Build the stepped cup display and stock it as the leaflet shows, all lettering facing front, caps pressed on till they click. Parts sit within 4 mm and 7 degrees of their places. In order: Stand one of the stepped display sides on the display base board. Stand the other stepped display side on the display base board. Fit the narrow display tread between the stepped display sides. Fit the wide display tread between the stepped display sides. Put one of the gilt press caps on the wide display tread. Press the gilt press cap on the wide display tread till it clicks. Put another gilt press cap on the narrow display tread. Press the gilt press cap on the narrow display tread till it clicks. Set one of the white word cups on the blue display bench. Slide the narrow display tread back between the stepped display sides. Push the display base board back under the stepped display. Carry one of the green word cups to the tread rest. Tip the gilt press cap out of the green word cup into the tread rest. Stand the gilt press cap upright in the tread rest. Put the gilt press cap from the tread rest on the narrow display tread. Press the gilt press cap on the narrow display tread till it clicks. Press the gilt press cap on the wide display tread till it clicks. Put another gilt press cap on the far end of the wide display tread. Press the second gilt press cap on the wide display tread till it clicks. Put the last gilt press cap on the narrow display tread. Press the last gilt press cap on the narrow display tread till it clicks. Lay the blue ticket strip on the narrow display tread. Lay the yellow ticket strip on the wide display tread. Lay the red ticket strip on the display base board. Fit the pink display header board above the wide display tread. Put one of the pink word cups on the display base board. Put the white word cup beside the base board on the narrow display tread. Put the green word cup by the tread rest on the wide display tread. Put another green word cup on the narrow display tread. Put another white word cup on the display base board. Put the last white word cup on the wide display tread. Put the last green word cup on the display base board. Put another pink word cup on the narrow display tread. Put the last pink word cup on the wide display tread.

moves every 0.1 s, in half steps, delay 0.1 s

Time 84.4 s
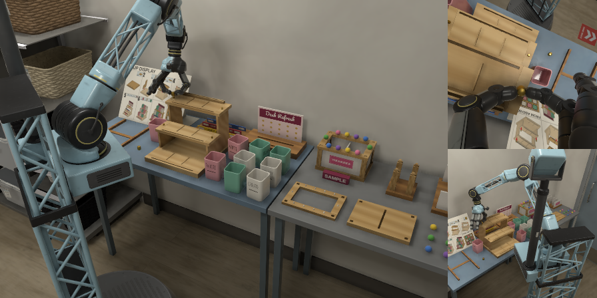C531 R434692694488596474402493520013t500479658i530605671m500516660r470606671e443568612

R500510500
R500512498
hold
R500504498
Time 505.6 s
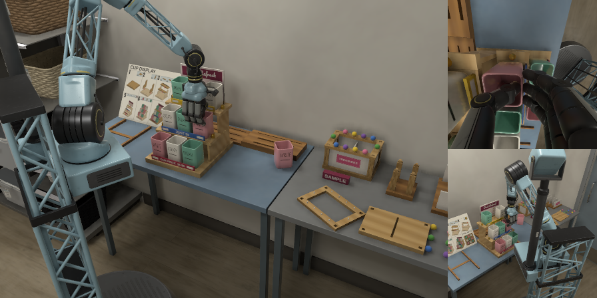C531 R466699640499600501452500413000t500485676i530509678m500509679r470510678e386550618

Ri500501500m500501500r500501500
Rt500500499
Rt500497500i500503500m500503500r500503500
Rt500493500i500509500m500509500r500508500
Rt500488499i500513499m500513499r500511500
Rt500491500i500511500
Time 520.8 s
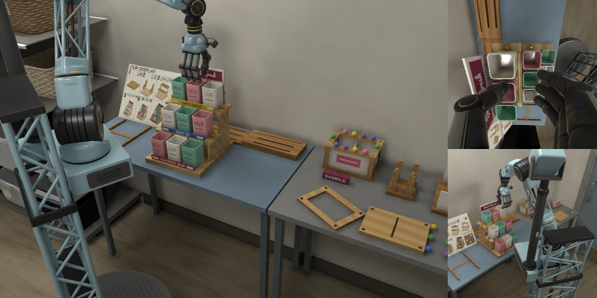C531 R471655657501600501446502416052t500461676i530537678m500537678r470537678e378540603

R570528409498510500500
R568534412498510500500
R569540414498508500500
R567540414500508500500
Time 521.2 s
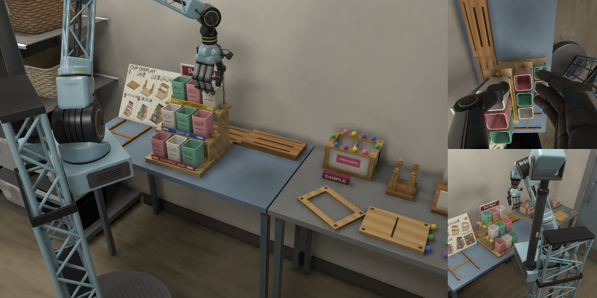C531 R485661638500600501440501420052t500461676i530537678m500537678r470537678e387540602

R567540414500508500500e551516517
R569540414500508498500
R571542415500510498500
R571542417500510500500
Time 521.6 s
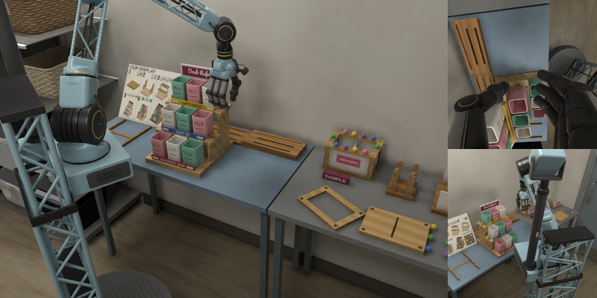C531 R500670620500600501436501423052t500461676i530537678m500537678r470537678e399543605

R571542417498508500500
R572542421498508498500
R574542421500508498500
R574542421500510498500
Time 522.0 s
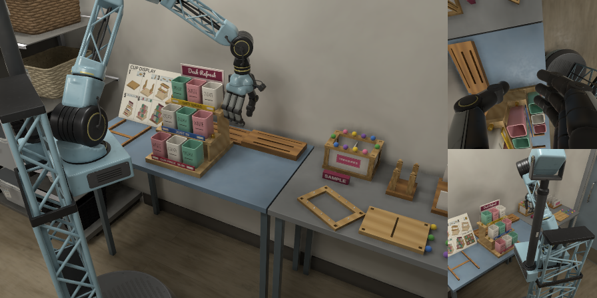C531 R515679603500600500431500428052t500461676i530537678m500537678r470537678e415549608

R576542421500510498500
R577544427500508498500
R579544426500508500500
R579544426500508500500
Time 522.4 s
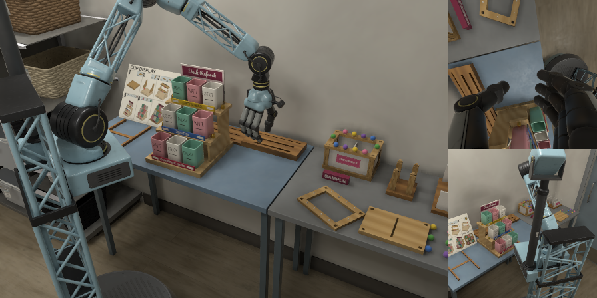C531 R533689586499600500426500433052t500461676i530537678m500537678r470537678e438560607

R581542426500510498500
R579542430502508498500e584556482
R581544430502508498500e584558478
R581548432500508498500
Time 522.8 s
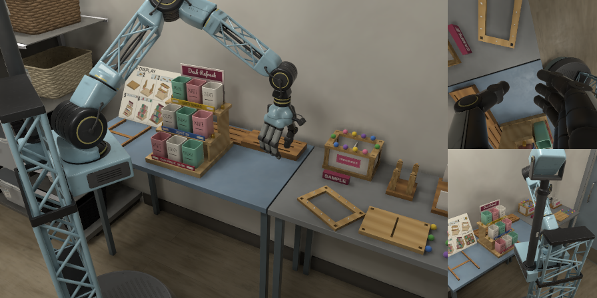C531 R550699571499600500422500437052t500461676i530537678m500537678r470537678e456572603

R579550432500510498500
R578552435500510498500
R576558437500508498500
R574564439500508498500
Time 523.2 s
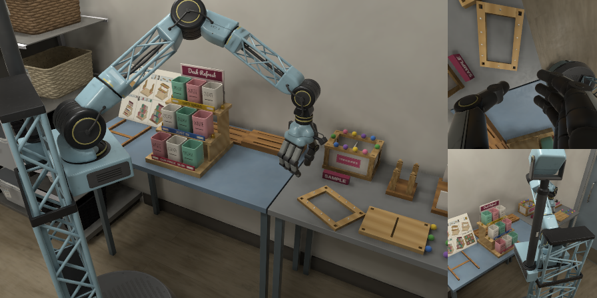C531 R565708558499600500418499442052t500461676i530537678m500537678r470537678e470583598

R567574444500508498500
R560582451502508498500
R542582466501508496500
R524574481499506496500
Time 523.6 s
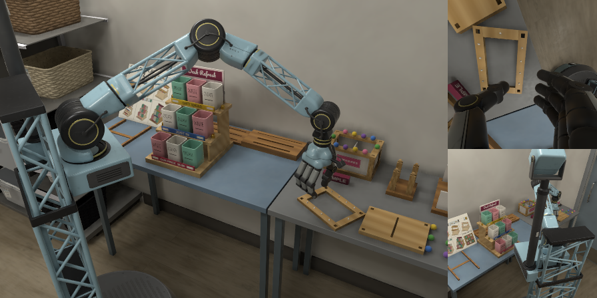C531 R580726546499600500415499448052t500461676i530537678m500537678r470537678e487603587

R509556495
R502542502500502498500e509530505
R500526502
R498518500
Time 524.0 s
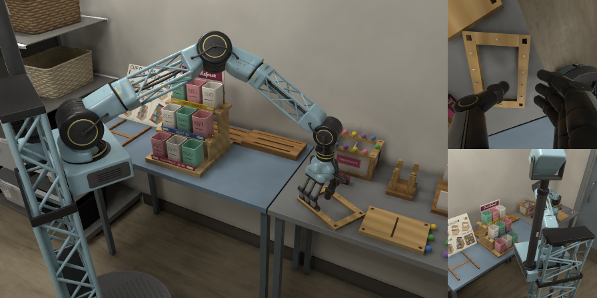C531 R581735545499600500414499449052t500461676i530537678m500537678r470537678e489609586

R498508502
R500506500
hold
R500502500
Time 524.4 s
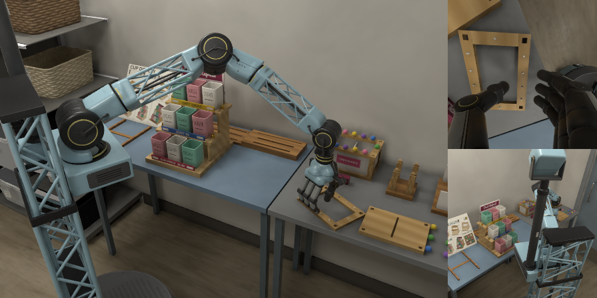C531 R581737545500600500414500449052t500461676i530537678m500537678r470537678e490611586

hold
hold
R498518502t500501500i500498500m500499500r500499500
R496536503t500505500i500495500m500495500r500496500
R496542503i500494500r500495500
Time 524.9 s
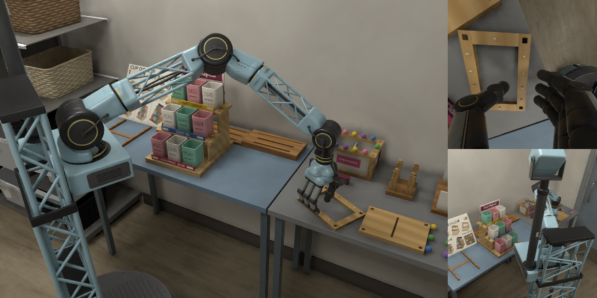C531 R581740546500600500414500449051t500461676i530536678m500536678r470536678e491613586

R496534501t500505500i500494500m500495500r500495500
R496526501t500501500i500499500m500499500r500500501
R500520500t500505499i500497499m500497499r500498500
R500516500t500501500i500499500m500498500
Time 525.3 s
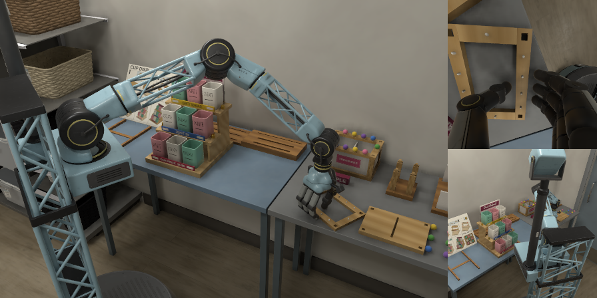C531 R580746546500600500414500449042t500466676i530531678m500532678r470532678e491616586

R500514500t500503499i500498499
R498512500t500507498i500496499m500497499r500496499
R498512500500500500500t500509498i500495499m500496499r500495499
hold
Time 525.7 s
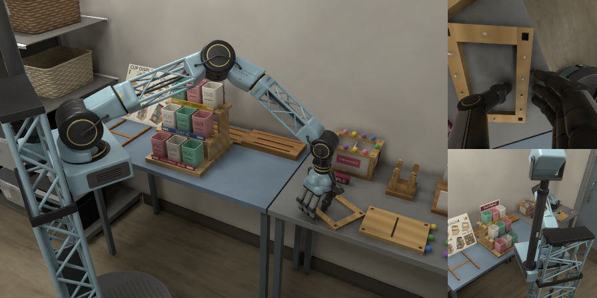C531 R580748546500600500414500449036t500470675i530528677m500529677r470531677e492617586

Rm500497500r500496500
Rt500503500i500497500m500497500r500496500
R500504502t500507498i500495499m500494499r500494499
R500500502t500507498i500495499
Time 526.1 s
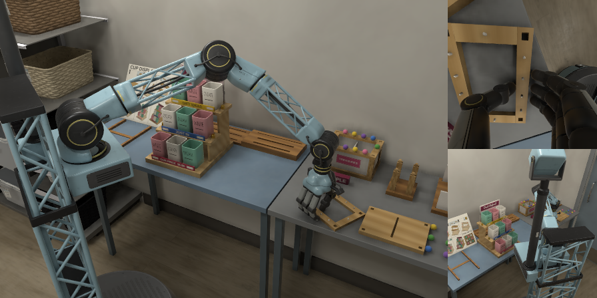C531 R580748546500600500414500449028t500475674i530525677m500527677r470528677e492617586

R500498500t500508498i500495499m500495499r500495499
Ri500494500m500496500r500496500
R500498500i500494499m500495500
Rt500507498i500494499r500496500
